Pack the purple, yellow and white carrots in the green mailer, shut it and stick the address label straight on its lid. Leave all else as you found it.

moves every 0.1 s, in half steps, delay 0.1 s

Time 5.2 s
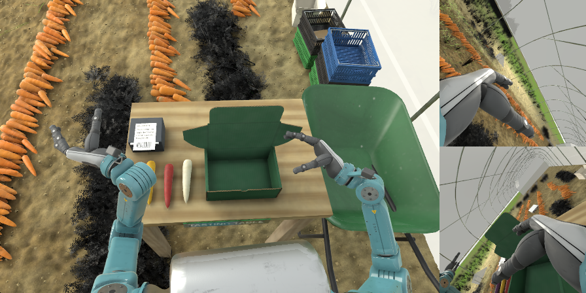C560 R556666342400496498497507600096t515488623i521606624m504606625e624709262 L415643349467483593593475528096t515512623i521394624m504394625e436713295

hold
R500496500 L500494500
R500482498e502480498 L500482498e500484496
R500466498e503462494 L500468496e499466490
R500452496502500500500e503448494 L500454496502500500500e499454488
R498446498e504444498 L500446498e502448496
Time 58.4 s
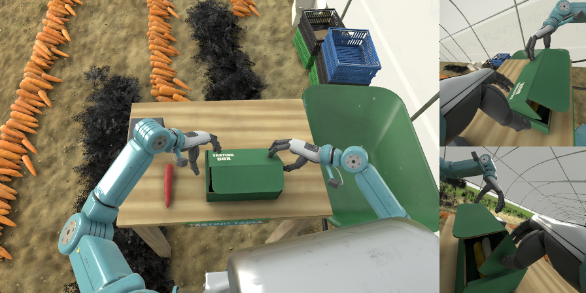C560 R552695349442582498434455560042t516518624i521576625m504575625e632684278 L497685345526593474440495420082t515502624i521404626m504406625e426669286

L567482489462444507500
Ri500496500 L569494489478442496500
Rt500502500 L571504490496442489500
L568512487505446487500
L560514485507452487500
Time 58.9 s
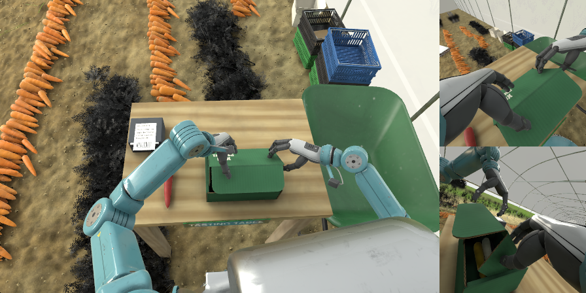C560 R552695349442582498434455560041t515519624i521575625m504575625e632684278 L515682342542586472485476404082t515502624i521405626m504405625e438670295

L542518484508468491500
L524518482507484495500
Rt500501500 L510512490504494499500
hold
Rt501501500
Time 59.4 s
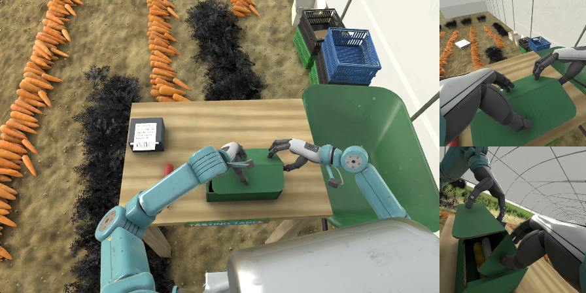C560 R552695349442582498434455560041t515519624i521575626m504575625e632684278 L523686339551585487504482402082t515502624i521405626m504405625e443677292

hold
L500502500502500500500t500497500i500502500
R502498502 L499508496514500501500t500491500i500508500
R503494507 L500514492528500502500t500488500i500511500
R508488512 L500516492535500501500t500489500i500511500
R514484513i499499500 L499518494535500501500t500495500i500501500m500503500
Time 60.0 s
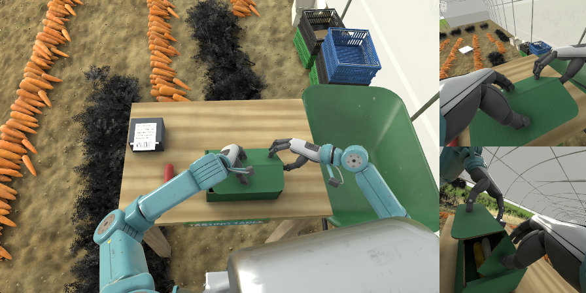C560 R552694350442582497434455560040t515519624i521574625m504575625e632684279 L523687339550586495504492400072t516495624i521412626m504405625e441679289

R520484514t500499500i500502500 L501518494535500501500t500495500i500501500m500506500
R522486513i500503500 L501518494534500503500t499495500i500502500m500507500
R520490510 L501516496534500503500t499495500m500506500
R519494508 L500516498533500500500t499495500i500503500m500505500
R511496504 L500518498533500500500t500495500i500504500m500504500
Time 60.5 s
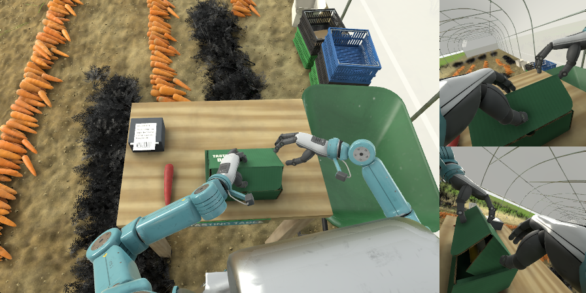C560 R557691353442582498434455560041t515519624i521575625m504575625e633682281 L523691338549584522504523403059t516488624i521417626m504411625e437685278

L498518498532500502500t500495500m500504500
L500518500532500502500t500495500i500504500m500504500
L500516502533500500500i500504499m500504499
L500516502535498501500t499496499i500505499m500504499
L500516500532498502500t499496500m500504500e502516458
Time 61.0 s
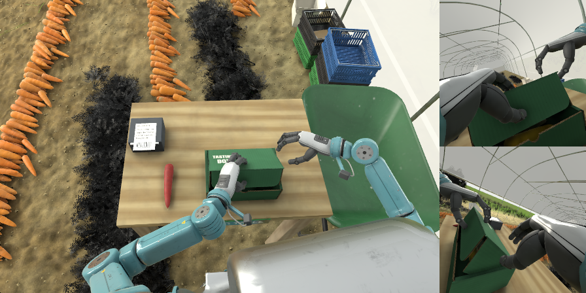C560 R558690353442582498434455560042t515518624i521575625m504575625e634681281 L523694338549575545503550414049t517482624i521421625m504416625e436690266

L500512500520500502500t499496499i500504500m500503500
Lm500503500
Lt499497500
L499504504t498499500
L499506504502500500500t498500500i500501500m500501500
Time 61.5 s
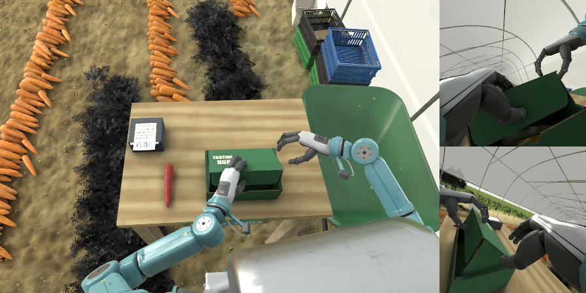C560 R558690353442582498434455560042t515518624i521575625m504575625e634681281 L523695338548567556503563422043t517480624i521423625m504420625e436692261

L500510502506498499500t498501500
L498514498508498500500m500499500
L501518496506500501500
L499518496t499501500
L499516496494500501500i499500500
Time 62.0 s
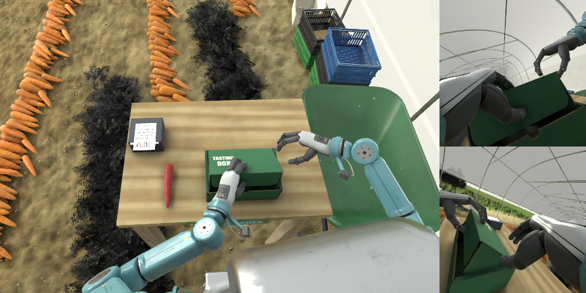C560 R558690353442582498434455560042t515518624i521575625m504575625e634681281 L523697337548564559503566425045t516481624i521423625m504420625e436693258

L498514498484498499500m500501500
L500510500470498498500
L500510500462500499500t499499500m500501500
L500512500457500500500i501500500
L500516500455500499500e498482551
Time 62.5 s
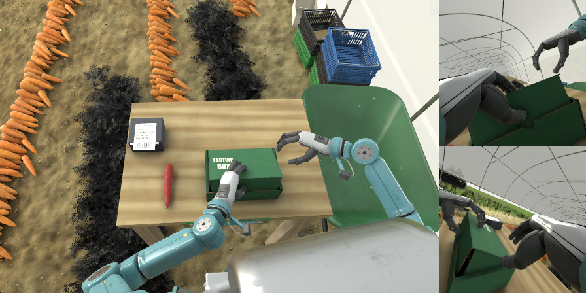C560 R558690353442582498434455560042t515518624i521575625m504575625e634681281 L524700336549573547504552415048t515483624i520423625m504418625e436692261

L500516500453500499500t500505500i500497500
R500500500 L500518502453500499500i500497500
L499518504458500498500
L499516506462500499500
L499514506472500498500m499501501
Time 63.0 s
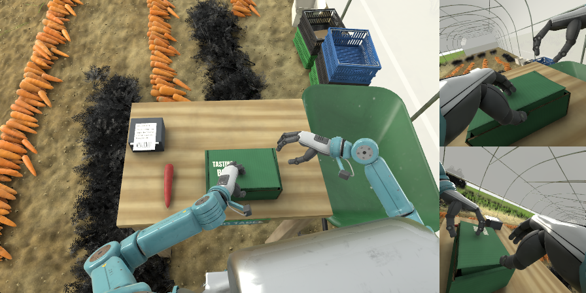C560 R558690353442582498434455560042t515518624i521575625m504575625e634681281 L524704335550585515504515401053t515487624i521420625m505419625e436688272

L499510504484500499500
L500508500
L500508500498500502500m499501500
hold
hold
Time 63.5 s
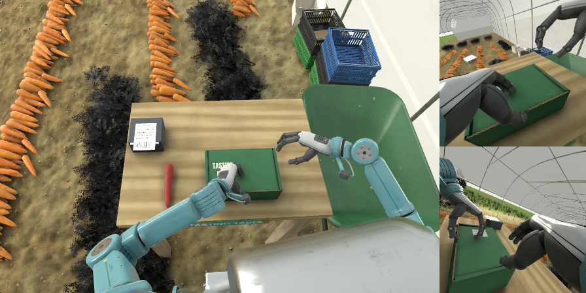C560 R558690353442582498434455560042t515518624i521575625m504575625e634681281 L523706335550586504504502400053t515487624i521420625m504419626e438686276

L500506498m499501500
hold
L498502498500500500500t500497500i500503500m499503500
L488484498506500499500t500495500i500505500m500505500
L471464500515502497500t500495500i500505500
L441456509523502496500t500495500i500505500m500505500e436470475
L413466515527502497500t500496500i500505500m500505500
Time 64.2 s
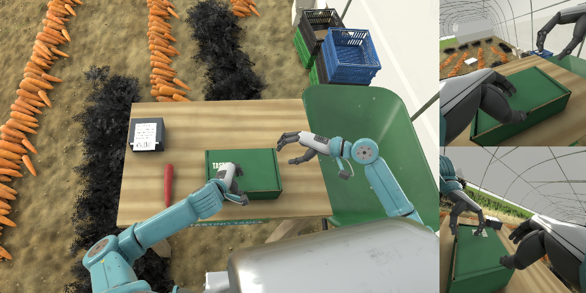C560 R558690353442582497434455560042t515518624i521575625m504575625e634681281 L521703335551586508504507400045t515484624i521424625m504423625e434685274

L394478522529502496500t500496500
L385484524529502496500t500500501i499500500m500499500
L383488526529502496500t500493499i500504499m500502499
L385490526529502496500t500499500i500501500m500501500
L385490526531502496500t500495499i500503500m500502500
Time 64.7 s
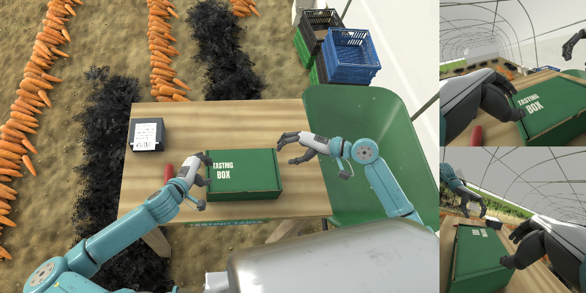C560 R558690353442582498434455560042t515518624i521575625m504575625e634681281 L494697342554580528502532405037t515479625i521429625m504427625e412672259

L385490526531502496500t501489498i500507499m500504500
L391498527529502496500t500501500i500499500m500500501
L398508531529502496500
L404520534529502496500m500498500
L410528533529502498500
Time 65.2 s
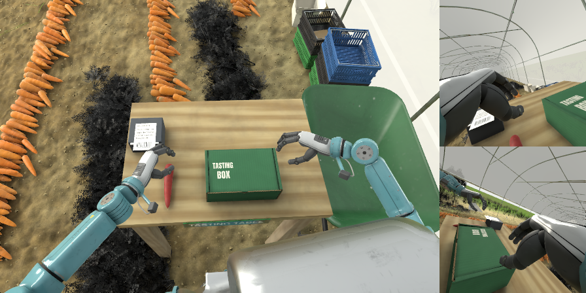C560 R558690353442582498434455560042t515518624i521575625m504575625e634681281 L464695350557567547502556417030t515475624i521431625m504429626e405664245

L416534534529502498500
L422538535529502498500e540556522
L424538536527500495500e544552537
L426536532525500497500e541540551
L440530527521500498500
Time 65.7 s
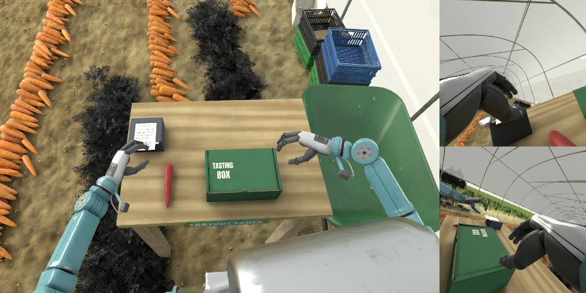C560 R558690353442582498434455560042t515518624i521575625m504575625e634681281 L442703359560551562503576435034t515478624i521429625m504428625e413677248

L457524520515500499500
L475512511508500500500
hold
hold
hold
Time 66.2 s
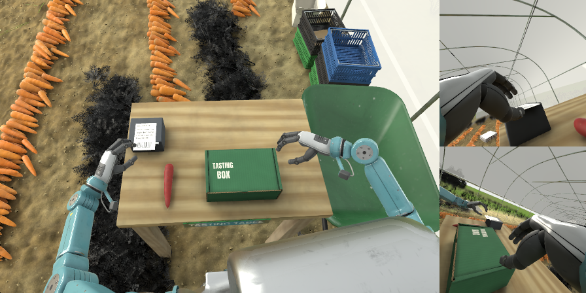C560 R558690353442582498434455560042t515518624i521575625m504575625e634681281 L432708364561543567503583444034t515478624i521429625m504428625e419681258

L506510513t500496500i500504500m500505500
L511520527
L514524531t500496500i500504500
L515520529t500496500i500504500m500505500
L516516524i500504500m500505500
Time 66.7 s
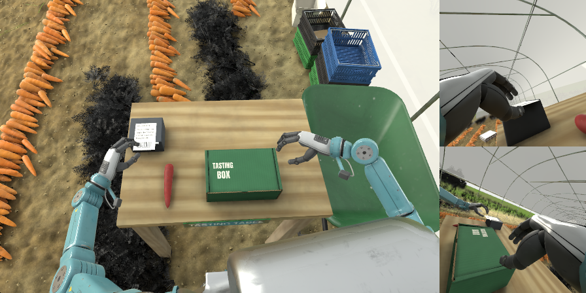C560 R558690353442582498434455560042t515518624i521575625m504575625e634681281 L434711368561543567503583444026t515474624i521433625m504433625e422682264

L513510517t500497500i500504500m500505500
L508506510t500497500i500504500m500505500
L503500505t500497500i500504500m500505500
L500498502t500497500i500504500m500505500
L500496500t500496500i500504500m500501500
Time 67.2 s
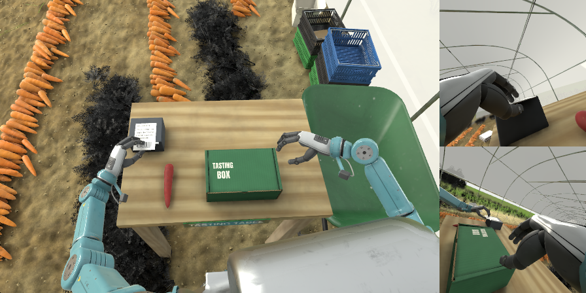C560 R558690353442582498434455560042t515518624i521575625m504575625e634681281 L437713372561543567503583444015t515470624i521439625m504440625e426682269

Li500504500m500499500
Lt500496500i500505500
Lt499496500i500505500
Lt499496500i500505500
Lt500496500i500504500
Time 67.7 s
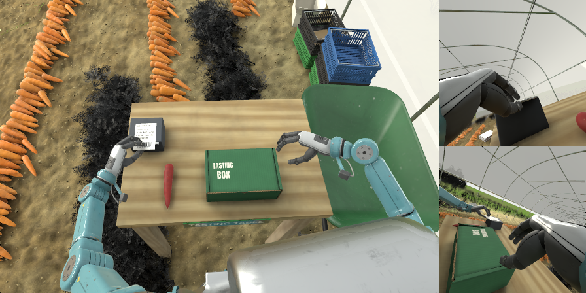C560 R558690353442582498434455560042t515518624i521575625m504575625e634681281 L437713372561543567503583444006t515464624i521445625m504441625e426682268

R500500500500500498500t500503500i500497500m500497500 Lt500496500
R495502503502498490500t500505500i500495500m500495500 L500498500t500499500i500501500m500501500
R493504505503494484500t500505500i500495500m500495500 L500492500t500496498i500504498m500502499
R491504506504492480500t500505500i500495500m500495500 L500478500t501492497i499508497m500504499
R493504507504494480500t500504500i500496500m500496500 L500462500t501494498i499505498m500502499
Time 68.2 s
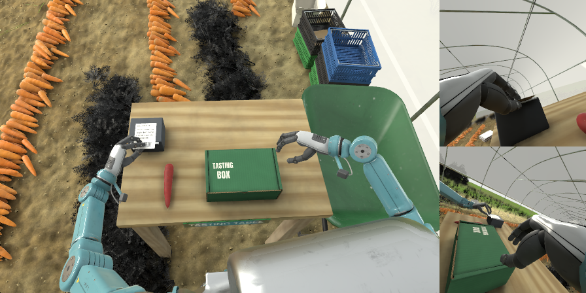C560 R558691354448585497430459558033t515522624i521571625m504571625e633680283 L437712372561543567503583444002t515462624i521448626m504441625e425682268

R491504506504494478500t500504499m500498499 L497444495i499505498
R491504506506494479500t501513497i500491498m500495499 L502432492t501495498m500501499
R491504506506492481500t500502500i500499500m500499500 L513426488t501496499
R491504504504492480500t500507499i500495499m500497500 L530428483502500498500t501497499i500503499m501500500
R491504504504494478500t499494502i500504501m500502501 L555446478505500497500
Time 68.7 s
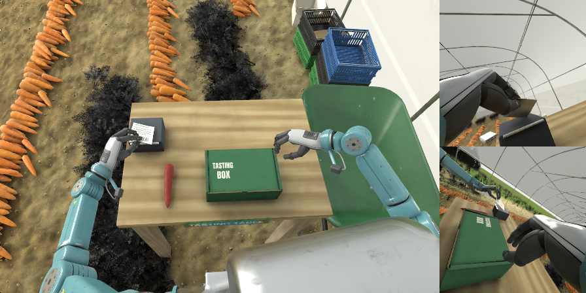C560 R556692356464593499420470552016t516532623i521563624m504565625e631676290 L438697371560543567503583444000t515460623i520450625m504443624e417678260

R491506506504494478500 L578466475507500495500t501495498i500504498
R491506506504494480500 L591476473509500494500t501497499m499500500
R491504506504494480500t500498500 L595480474509500496500i500503499
R491504506506492481500 L593482474509500496500
R491506506506492479500 L591484473509500496500
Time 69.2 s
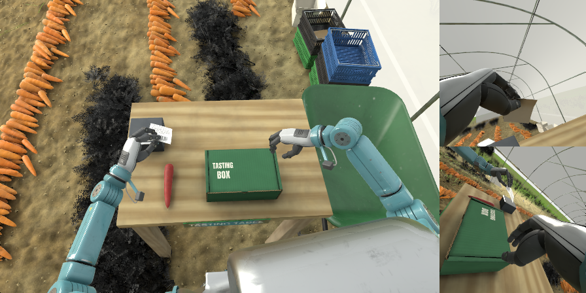C560 R554694357482598501413484546025t515527625i521567625m504567626e628673296 L458687364562537569506586449000t515460623i521449625m504443625e420683250

R491506504504494478500 L591490473507500495500
R493504505504494480500 L591496473507500495500
R495502503 L589502471507500495500
R498500502501498496500 L587506470507500495500
L585510470507500497500
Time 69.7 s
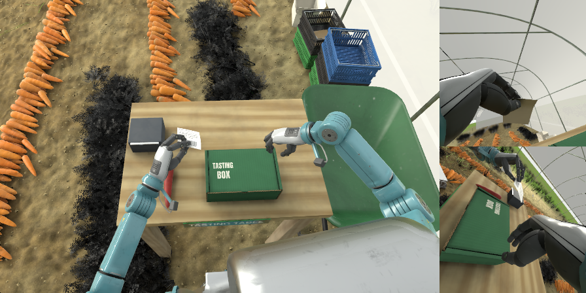C560 R552695359499600504409497540025t515527624i521567625m504567626e624670301 L481685357562530572510589455000t515460623i521449625m504443624e434694244

R500500500 L585512472507500497500
L585512472507500495500
L585512472507500495500e584524476
L585512472507500497500
L585512472507500497500
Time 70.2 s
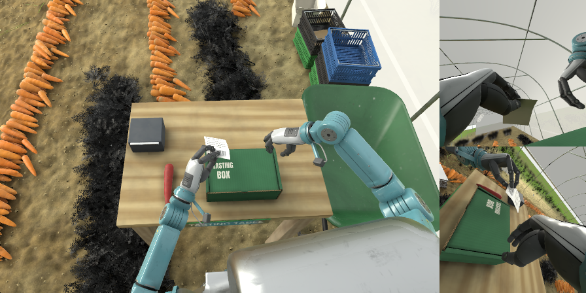C560 R552695359499600504408498540025t515527624i521567625m504567626e624670302 L504687350563523574514591461000t515460623i521450625m504443624e454702238

L585512472507500495500
L581510473507500495500
L568510477505500497500
L551508481504500499500
L529504489
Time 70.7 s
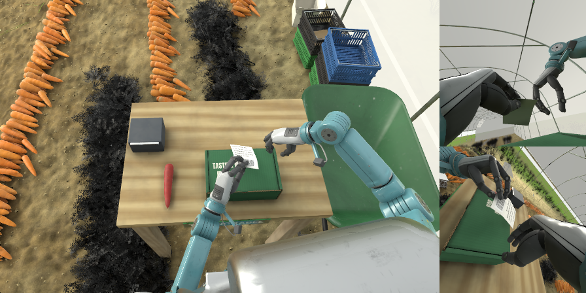C560 R553695359499600504408497540025t515527624i521567625m504567626e624670302 L525690343563516576517593466000t515460623i521450625m504443624e473703233

hold
hold
hold
hold
hold
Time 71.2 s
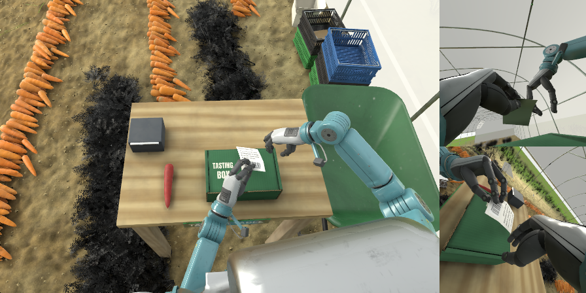C560 R552695359499600504408497540025t515527624i521567625m504567626e624670302 L529690342563515576517593467000t515460623i521450625m504443624e476703232

Le485502505
Le469502512
Le460502517
Le460502519
Le459500520
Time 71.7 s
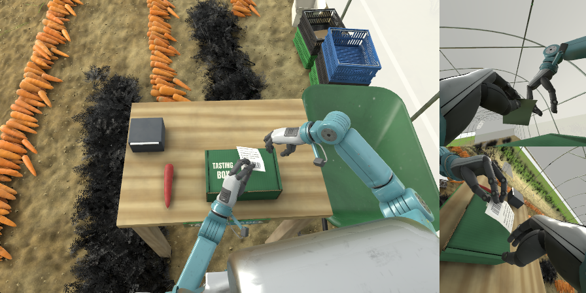C560 R552695359499600504408497540025t515527624i521567625m504567626e624670302 L529690342563515576517593467000t515460623i521450625m504443624e471703234

Le461498523
L500500500e461498523
Le462496525
Le462494529
Le459492533
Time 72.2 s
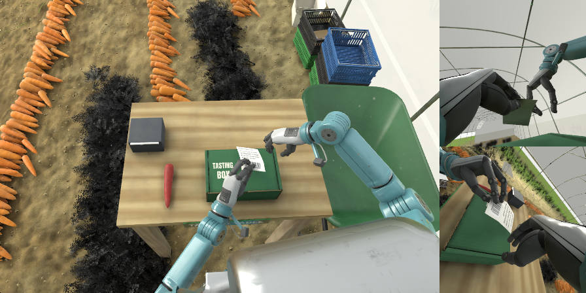C560 R552695359499600504408497540025t515527624i521567625m504567626e624670302 L529690342563515576517593467000t515460623i521450625m504443624e461703240

Le458492537
Le457488540
Le459484545
R496500499 L500502500498500498500e465484542
R486504499 L498510502494498489500e487494522
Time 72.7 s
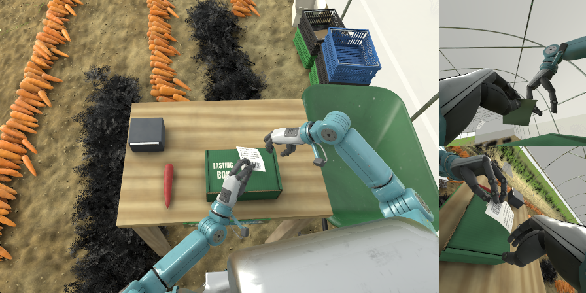C560 R552695359499600504408497540025t515527624i521567625m504567626e624670302 L529690342563515576517593467000t515460623i521450625m504443624e450700250

R476506499 L495516503491494482500e510504500
R470506498 L496518501488494477500
R470506498 L496520501488494477500
R470506498 L496520501485494481500
R469506500 L496524499480496486500
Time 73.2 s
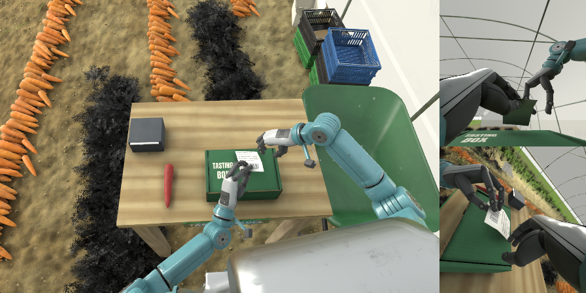C560 R546697358499600504408498540025t515527624i521567625m504567626e620671303 L528695342562512578534585460000t515460623i521450625m504443624e451700251

R471506500 L499526496477498491500
R470506498 L499526496476500497500
R472506498 L499524496474500499500
R468508498 L501520496474500499500
R462516499 L501516494474500499500
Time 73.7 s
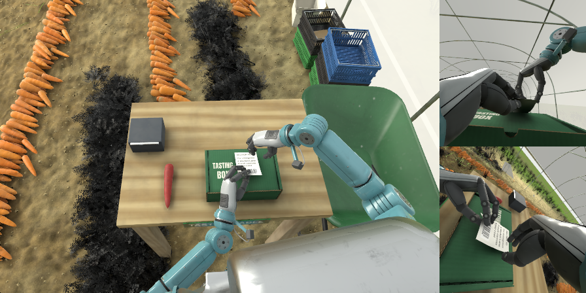C560 R538698358499600504408498540025t515527624i521567625m504567626e614672305 L527702341562525575539573443000t515460623i521450625m504443624e455702244

R459524500 L501514496475500501500t500498500i500504499e523502466
R467526500 L498512498476500499500e517502477
R480520500 L500510500478500500500e513502484
R490512500 Lt500496499m500501500
Lt501495498i499504498
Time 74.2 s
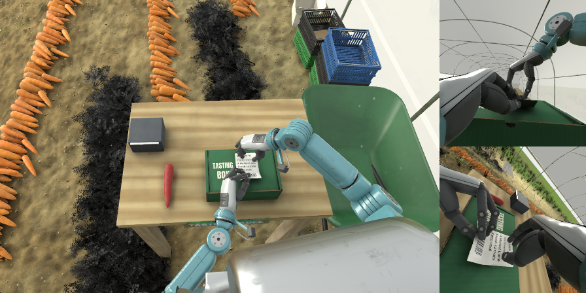C560 R530704358499600504408498540025t515527624i521567625m504567626e607674306 L527705340562540568539559429000t514461624i522450625m504443625e460703236

Lt501494498i499505498m501502499
Lt501493498i499506498m501503499
L500500500498500500500t501495499i500504499m500502500
R500508500 L500500502494500499500t500499500i500501500m499500500
R500514500 L499498504490500500500t500501500i500499500m499499500
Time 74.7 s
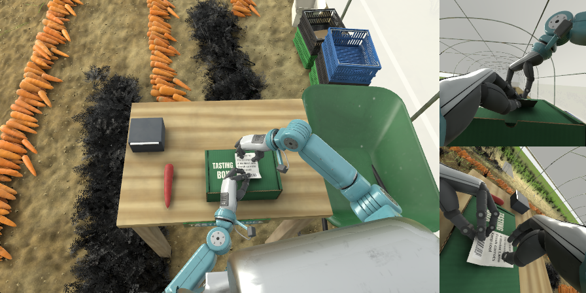C560 R530704358499600504408497540025t515527624i521567625m504567626e607674305 L527705340562541567539558429000t514460624i522451625m504443625e460703236

R500514500 L499498504488500500500t500502500i500498500m500498500
R500510502 L500496502488500500500t500502500i500496500m500497500e496500509
R500508502 L502496502488500500500t500502500i500495500m500496500
R502508500 L501496504488500500500t501507500i500488501m500493500
R502512500 L501498504488500500500t501511500i500480500m500493500
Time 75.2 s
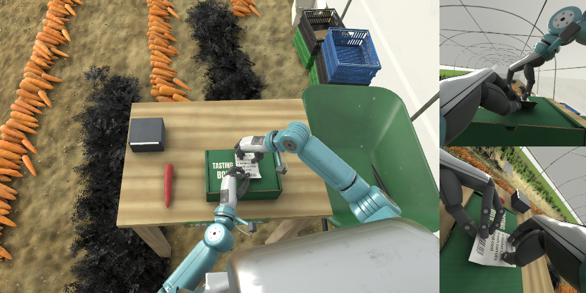C560 R530706358499600504408497540025t515527624i521567625m504567626e607675305 L527705341562547563540550423003t514463624i521451625m504439625e459703238

L501498504490500500500t502513500i500486500m500496500
R500512500 L502498502t503511500i500492499m500499500
L502498502498500500500t504509500i500499500
L500498502
R502512498t499501500 L500496502t504506501
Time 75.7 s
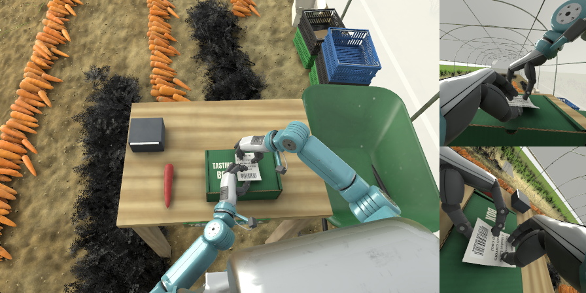C560 R530707358499600504408498540026t515526624i521567625m504567626e607675305 L527705342562551560540545420024t513474623i521435625m504434625e456702242

L499496504t504505501
Rt499501500 L499496504t504504502
L499496504t504502502
L501496504t503501501
Rt499501500 Lt503500501
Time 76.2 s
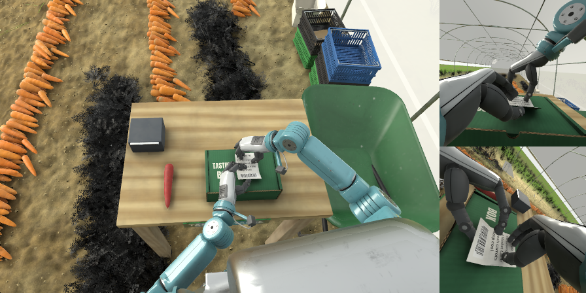C560 R530707358499600504408497540025t515526624i521567625m504567626e607675305 L526704343562551560540545420027t516476625i521435625m504434625e456702243

Lt502500500
Rt499502500 Lt502499500
Lt499497500
Lt497496500
Rm500500499
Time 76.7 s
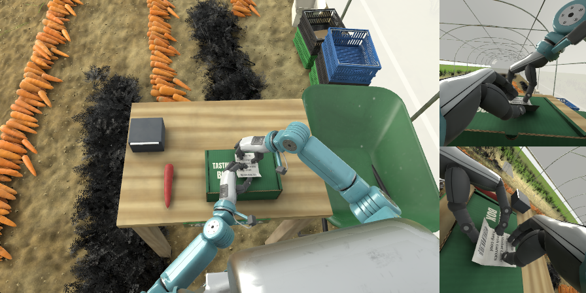C560 R530707358499600504409497540025t515527624i521567625m504567626e607675305 L527704343562551560540545420025t517474625i521435625m504434625e456702244

L497502504
Ri501500500
hold
hold
L500500498
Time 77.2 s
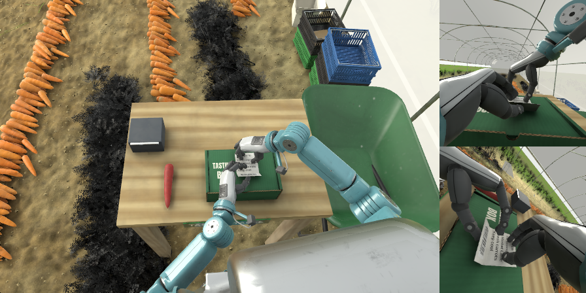C560 R530707358499600504409497540025t515527624i522567625m504567625e607675305 L526704343562551560540545420023t515472625i521435625m504434625e456702244

Rt500501500 L500500492
L501502486
Ri499500500 L501500484
L500500480
L501498476
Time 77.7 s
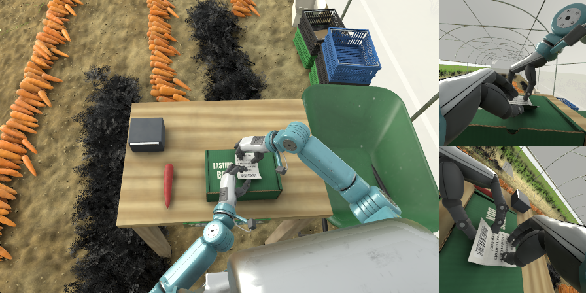C560 R530707358499600504408497540025t515527624i521567625m504567625e607675305 L526704340562551560540545420023t515472625i521435625m504434625e455702242

L502496472
L501494474
L501496486
L501498496
hold
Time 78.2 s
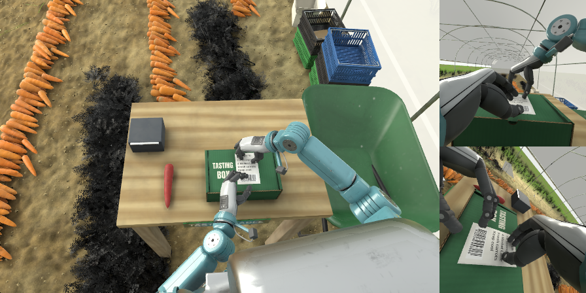C560 R530707358499600504408497540025t515527624i521567625m504567625e607675305 L527703334562551560540545420023t515472625i521435625m504434625e454702237

Rm500500501
R502510500 L496498501t500502500i500498500m501498501
R502500500 L482484500500498500500t500508500i500492500m501493501
R500488498 L463470501502496500500t500513499i500487500m500487500
R502484482 L445464501502492500500t500517500i500483500m500484500e467490489
R503488466t500499500 L432466503504490501500i500488500
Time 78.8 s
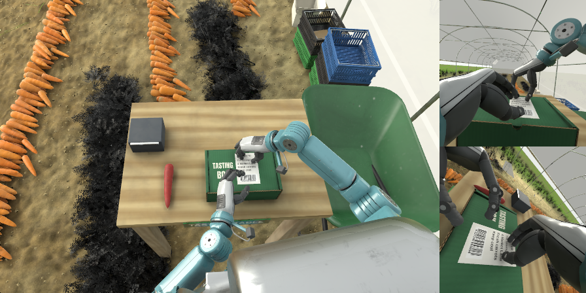C560 R530706358499600504408498540024t515528624i521567625m504567626e607675305 L523699334561551561541545421036t515479625i521428626m504428626e451701237

R504500460 L423476507504486501500t500507500
R503510466 L418486512504484501500
R502516480 L418490514506484501500
R502518492 L418492514506484501500e472484478
R500512498 L418492514506484501500e474484478
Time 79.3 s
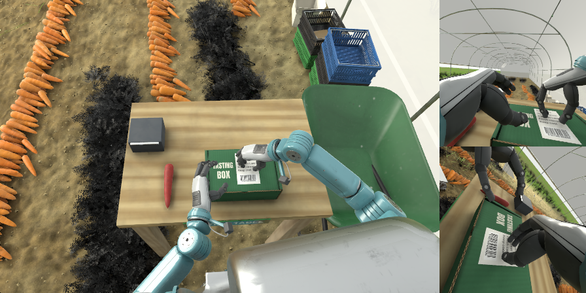C560 R531706350499600504409497540025t515527624i521567625m504567626e611678301 L502693337553549569550549428059t515490625i521416626m504416626e441697233

R500506500 L420492513506484501500e475486481
R500494500 L433492511504488501500e480488486
R500484498 L449494508502490500500e485492491
R500482482 L473496505e495496495
R501490464 Le500500498
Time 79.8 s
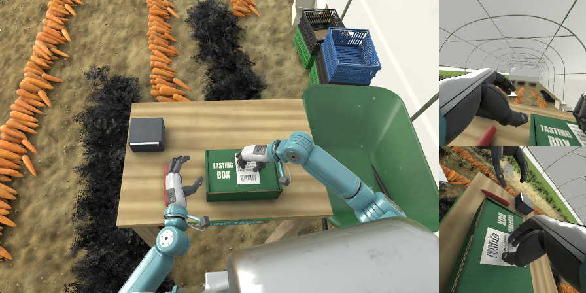C560 R531706350499600504408498540025t515527624i521567625m504567626e611677302 L483691340544546577557551436060t515490625i521416626m504416626e435693229

R502502458
R501512462
R500516478
R500518492
R500514500
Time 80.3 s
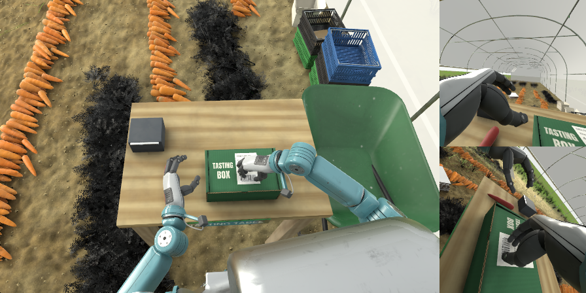C560 R531706341499600504408497540025t515527624i521567625m504567626e614680298 L482691340543546578558552437060t515490625i521416626m504416626e435693228

hold
hold
R502492500t500494500i500506500m500506500
R502478500t500486500i500511500m500514499
R512460502499502504500t500482500i500516500m500517499
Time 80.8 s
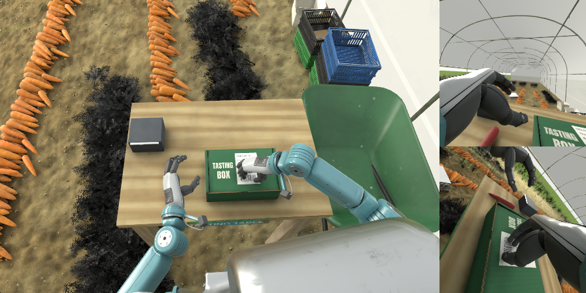C560 R531707341499600504408498540027t515526624i521568625m504568626e614680298 L482691340543546578558552437060t515490625i521416626m504416626e435694228

R524450503496506509500t500487500m500512500 L500500500
R551450508491512516500t500494500
R577454515486518522500
R594466521483520525500
R600476522482520527500
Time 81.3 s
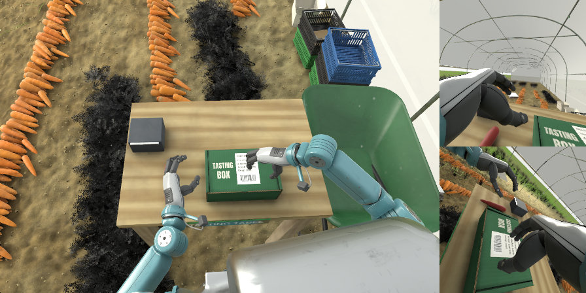C560 R541695342488599498413491548060t515509624i521584625m504584625e623677296 L482691340543546578558552437060t515490625i521416626m504416626e435694228

R602482522485520526500
R596484521485520524500
R578488518488516518500
R555492513491510513500
R529496508495506507500
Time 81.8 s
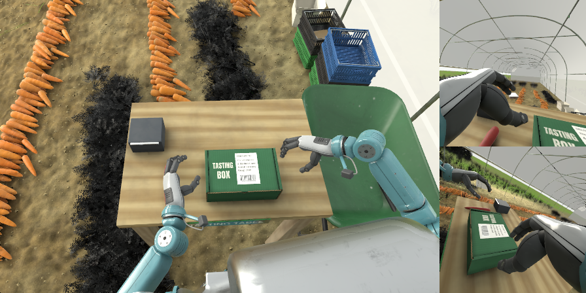C560 R565690347466593489426480564060t515509624i521584625m504584625e639674284 L482691340543546578558552437060t515490625i521416626m504416626e435693228

hold
hold
hold
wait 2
R498500498
hold
